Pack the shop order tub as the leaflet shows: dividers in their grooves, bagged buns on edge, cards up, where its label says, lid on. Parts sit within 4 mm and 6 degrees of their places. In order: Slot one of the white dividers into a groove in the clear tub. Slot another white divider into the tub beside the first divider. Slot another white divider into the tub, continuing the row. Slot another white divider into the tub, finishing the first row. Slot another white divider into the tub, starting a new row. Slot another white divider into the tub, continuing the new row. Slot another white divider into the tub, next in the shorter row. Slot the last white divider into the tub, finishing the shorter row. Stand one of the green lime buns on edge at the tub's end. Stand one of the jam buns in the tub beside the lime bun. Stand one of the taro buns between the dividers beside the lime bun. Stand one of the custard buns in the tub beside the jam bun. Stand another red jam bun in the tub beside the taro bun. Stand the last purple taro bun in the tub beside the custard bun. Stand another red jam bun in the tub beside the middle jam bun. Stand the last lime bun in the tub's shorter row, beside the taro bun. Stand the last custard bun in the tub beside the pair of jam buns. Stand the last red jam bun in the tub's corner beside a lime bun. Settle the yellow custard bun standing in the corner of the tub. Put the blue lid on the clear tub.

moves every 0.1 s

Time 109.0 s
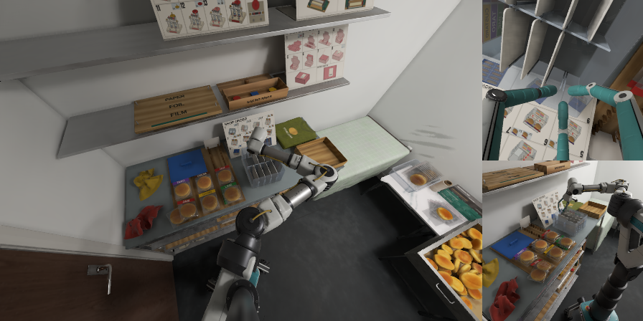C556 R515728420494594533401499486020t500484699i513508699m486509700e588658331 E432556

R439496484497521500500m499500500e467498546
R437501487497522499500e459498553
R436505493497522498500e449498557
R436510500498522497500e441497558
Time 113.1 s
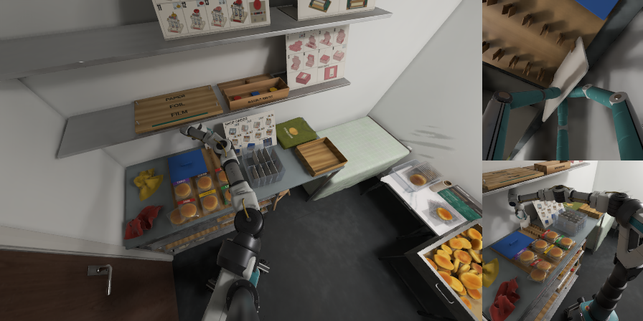C556 R441746464527593526463485592006t500491699i508505699m492505700e479664372 E432556

R501496496t500499500i496498500m504497500
R501489496t500499500i501500500m504497500
R502480495t500501500i500499500m501499500
R504474492501499500500t500507498i495497498m505497497
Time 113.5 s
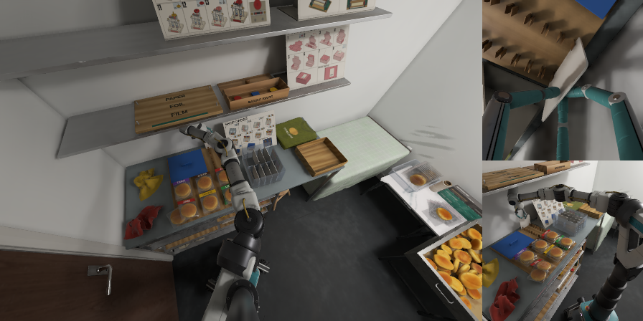C556 R441742463527593526463485592004t500490700i508504699m495504700e480663373 E432556

R506473486501497500500t500511497i489494496m509494495e527485507
R511481475501493499500t500512495i486492494m513491493
R516489464500489499500i488492494
R520496452500485498500t500511496i488492494
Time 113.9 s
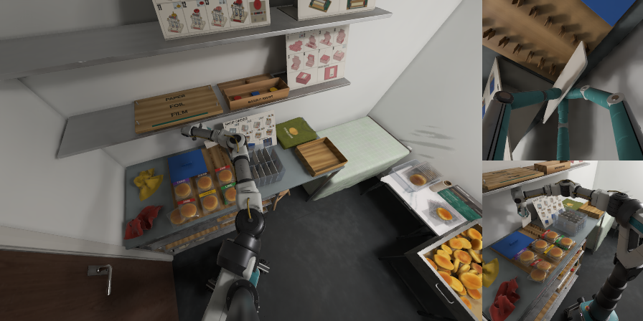C556 R444736455525592530455484588000t500492699i505503699m496503699e495658376 E432556

R524498443501482498500m512492495
R526497438501480497500
R527496436501479497500
R528492438500479496500
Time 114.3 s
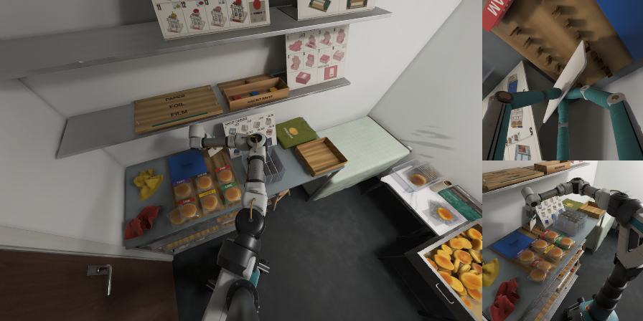C556 R451736436520591537435484574000t500492699i505503699m496504699e520657376 E432556

R529487442499478496500
R531477449497479496500
R533468457496479497500
R536459467495479497500
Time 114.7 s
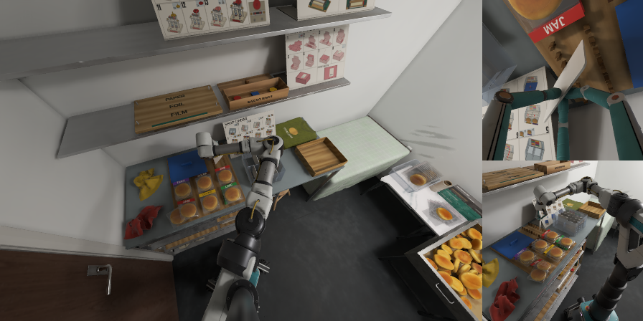C556 R461728419514591540418488556000t500492699i505503699m496504699e539657371 E432556

R538453475494479498500
R540452482493479498500e547504476
R542456487494479498500e544509475
R544463491495479498500
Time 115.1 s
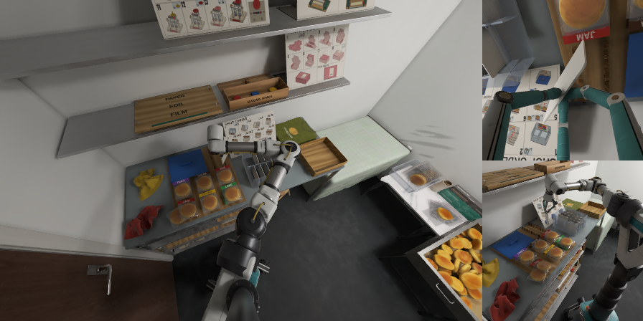C556 R474713414506593536406493534000t500492699i505503699m496504699e556657363 E432556

R547470494496478498500
R550477498497478498500
R551483501498478498500
R553488504499478497500e537511465
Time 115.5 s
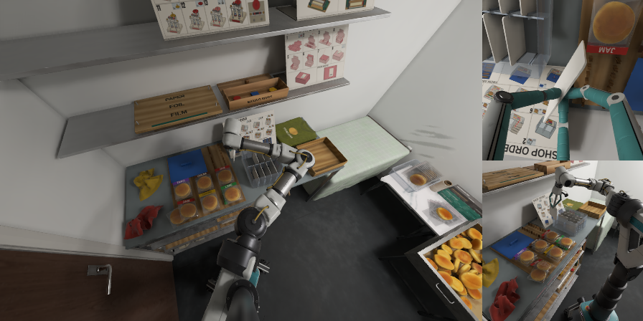C556 R490706413498594533400495508000t500492699i505503699m496504699e570660352 E432556

R553493506500478497500
R554498508500479497500
R553502510501480497500
R547504510501482498500e523510469
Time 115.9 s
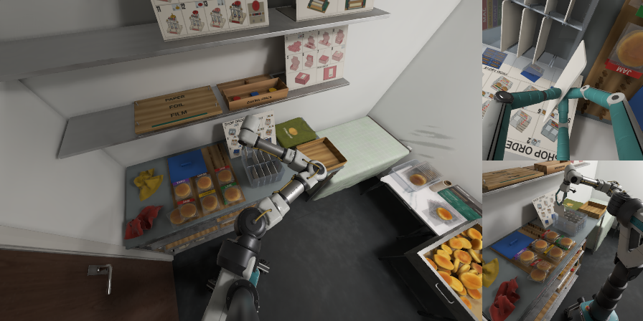C556 R508706416493594532401498483000t500492699i505503699m496504699e581664340 E432556

R537504508502485498500
R524503505502490499500
R512501502
hold
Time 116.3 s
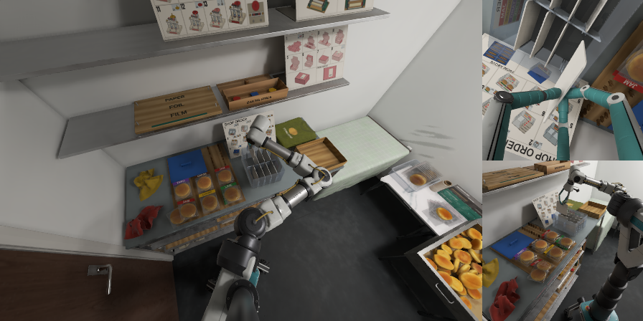C556 R516708418490594533404500472000t500492699i505503699m496504699e586667333 E432556

hold
hold
hold
R499500499e497505504
R498508502497501500500
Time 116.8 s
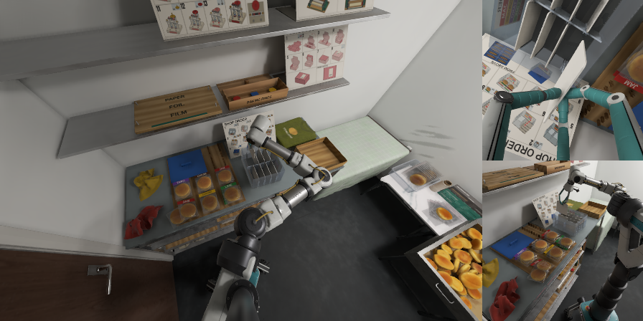C556 R516707418490594533404500472000t500492699i505503699m496504699e586666333 E432556

R497518505494501500500
R497530507494501500500
R497539505e496502505
R498538503e499506500
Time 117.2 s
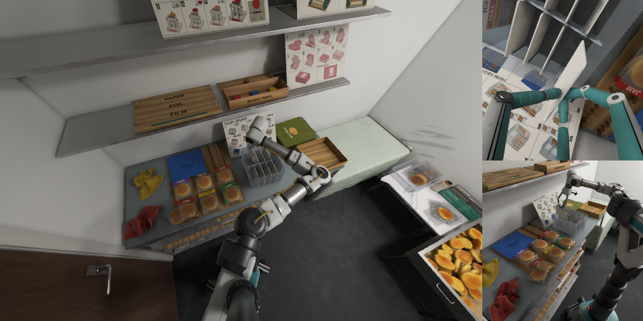C556 R516717420491596527404498473000t500492699i505503699m496504699e585666335 E432556

R499532501e499506500
R499524500500500500500e500505499
R499522499
R499525499
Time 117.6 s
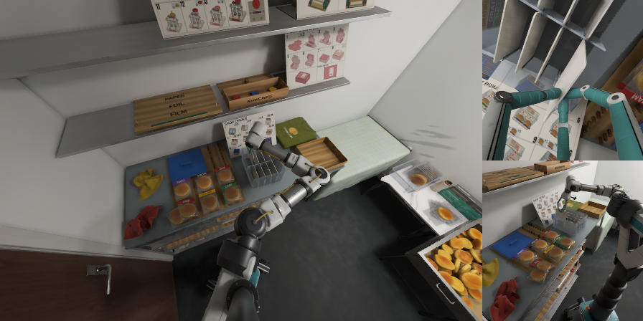C556 R515727421491596527404498473000t500492699i505503699m496503699e585668334 E432556

R500532498
R500537498e500505499
R499539498e499507500
R499536499e498508501
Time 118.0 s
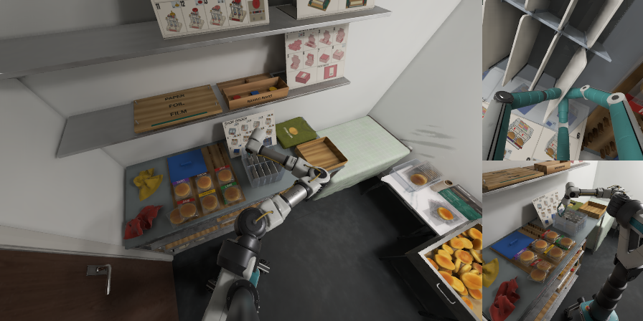C556 R515739420491596527404498473000t500492699i505503699m496503699e585669333 E432556

R499529498e498506501
R499518499
R500508499
hold
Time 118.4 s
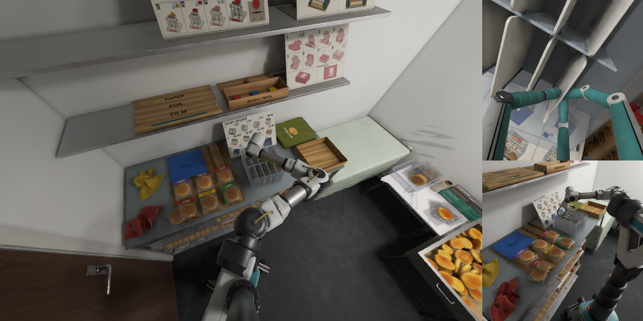C556 R515746420491596527404498473000t500492699i505503699m496503699e585670333 E432556

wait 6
R500500498t500506498i494496497m506496497
R500499498t500499500i500500501m500500501
R500489499i501500500m499500500
R500477499t500498500i501500500m499501500
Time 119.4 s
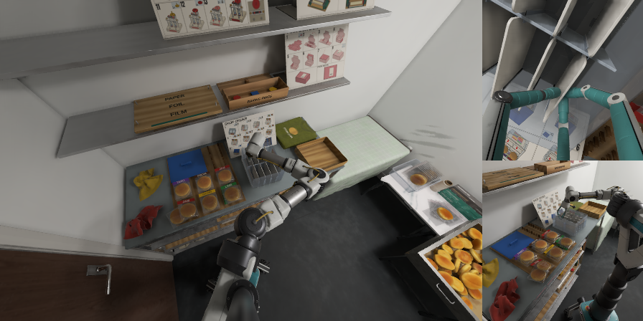C556 R516745420491596527404498473003t500490699i506505699m495505700e585670333 E432556

R500463499t500498500i502501499m498501499e499495503
R499456499t500498500i502501500m498501500e498496504
R499457499t500494500i507504500m491504500e498497504
R499465499m492503500e497497505
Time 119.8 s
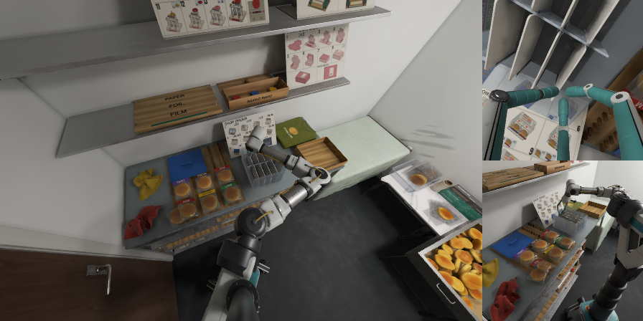C556 R516731420490596527404498473014t500486699i511507699m489507699e586668333 E432556

R499478499i505502500m494502500
hold
hold
hold
hold
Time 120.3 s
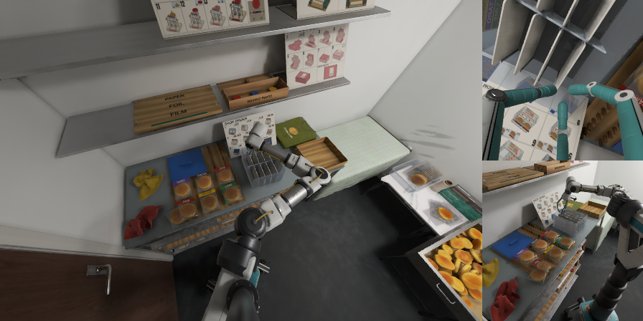C556 R516727420491596527404498473020t500484699i514508699m486508699e585668333 E432556

R499498499
Re498504503
Re498509503
R499498499e497514504
Re497517503
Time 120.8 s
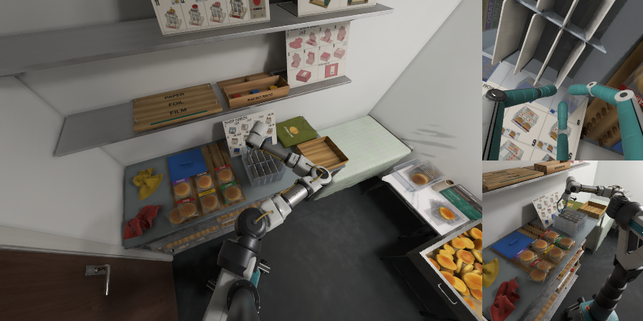C556 R516724420491596527404498473020t500484699i514508699m486508699e586667334 E432556

Re497516504
R499499499e497516503
Re497512504
hold
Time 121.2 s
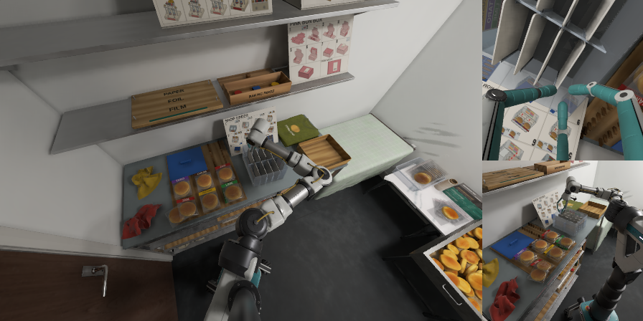C556 R518718420490596527404498473020t500484699i514508699m486508699e587667334 E432556

hold
Re499502501
hold
hold
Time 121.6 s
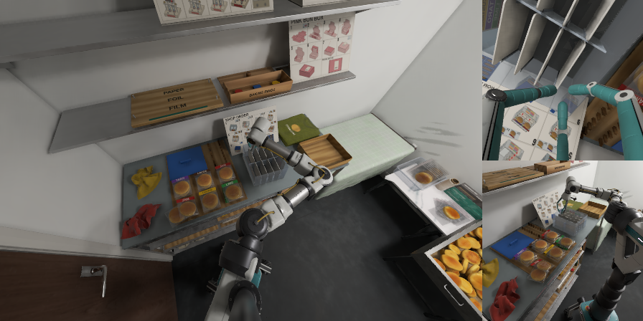C556 R518717420491596527404498473020t500484699i514508699m486508699e587666334 E432556

hold
hold
hold
B501501500
R500499501 B502502498
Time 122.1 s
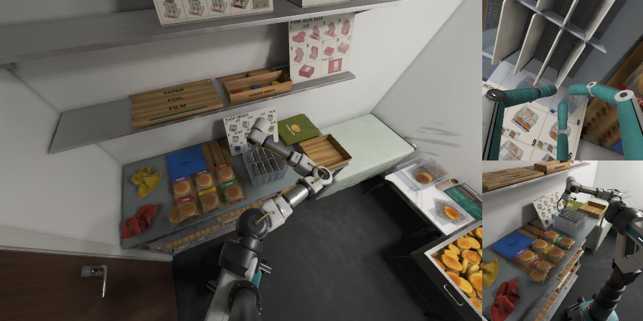C556 R518718419491596527404498473020t500484699i514508699m486508699e586667334 E432556

R500499502 B503503497
R500498503500499500500 B504505496
R500498503 B505506496
R500498504500498500500 B505507495
